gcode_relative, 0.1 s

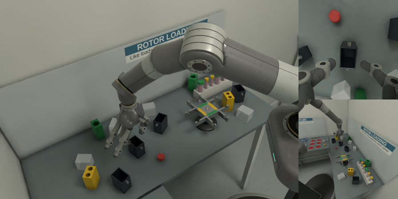R 658 -112 119, -1 -1 -100, 60 80 -2, 55, tips 0 -40 176, 30 125 157, 0 38 178, -30 125 157. Base. Camera 412 621 980, 17 -74 -65, -98 -17 -6

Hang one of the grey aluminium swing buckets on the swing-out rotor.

G91 G1 X-0.5 Y0.7 Z-10.4 A0.0 B0.0 C0.0 S50.5
M100 (thumb) 0.0 4.5 -0.1
M100 (middle) 0.0 -4.4 -0.1
